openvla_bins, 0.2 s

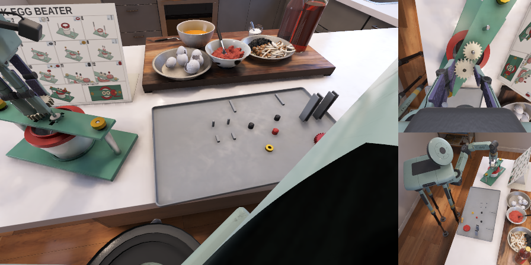R -339 -71 364, -1 64 77, -25 -75 61, 38. Base. Head -40 50. Camera 422, 0 -64 -77

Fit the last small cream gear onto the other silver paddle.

131 131 132 128 128 128 63 128 128 128 128 128
